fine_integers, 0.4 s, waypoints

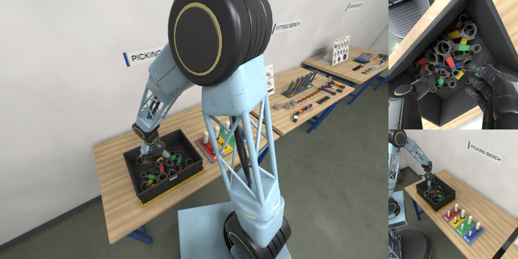R 470 332 967, 6 2 -100, 36 93 4, 66, tips 0 -45 176, 30 43 178, 0 45 178, -30 43 178. Base. Camera 18 191 1669, 67 -10 -73, -15 -99 0
46982,33176,96698,5603,30373,529,6588,0,-4461,17584,3034,4281,17790,0,4457,17805,-3034,4265,17801,0,0,0

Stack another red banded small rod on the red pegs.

43792,33103,95699,2409,30911,695,6515,0,-4501,17587,3034,4266,17798,0,4395,17800,-3034,4313,17773,-2,0,5
